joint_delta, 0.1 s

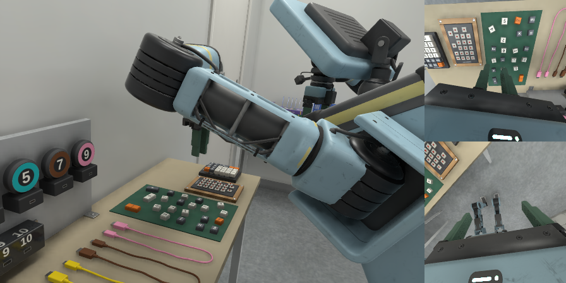R joints 152 43 -81 129 -55 98 -90, 331 -156 233, 0 0 -100, 0 -100 0, 110. L joints 150 37 -105 104 -69 87 -106, 497 166 157, 0 0 -100, -18 98 0, 25. Torso joints 319. Base. Camera -35 717 398, 64 -72 -27, -73 -68 10

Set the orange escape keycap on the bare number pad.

L459487484525459455558500
